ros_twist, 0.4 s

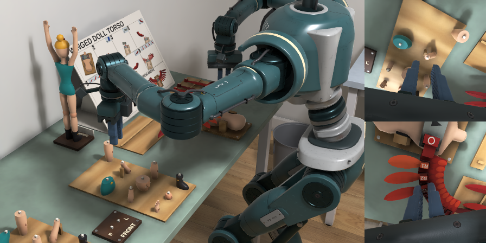R 311 -101 95, -2 3 -100, 87 49 -1, 11. L 396 399 139, 0 0 -100, 21 -98 0, 22. Base. Camera -351 1396 909, 41 -76 -50, -88 -48 1

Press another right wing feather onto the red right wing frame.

right_twist: {linear: {x: 0.000, y: 0.001, z: -0.026}, angular: {x: 0.00, y: 0.00, z: 0.00}}
right_gripper: {position: 0.005}
left_twist: {linear: {x: 0.000, y: 0.000, z: 0.000}, angular: {x: 0.00, y: 0.00, z: 0.00}}
left_gripper: {position: 0.022}
cmd_vel: {linear: {x: 0.000, y: 0.000}, angular: {z: 0.000}}
